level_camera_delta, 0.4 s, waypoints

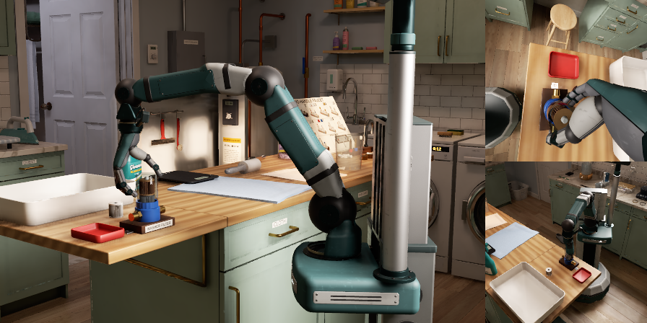R -255 304 1652, 58 80 15, -78 60 -19, 68, tips 16 4 125, 22 86 126, 5 87 125. Base. Camera 425, 0 15 99, 100 0 0

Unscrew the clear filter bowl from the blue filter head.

R504501501500396499485t496523498i499486499m500488499 B500500499
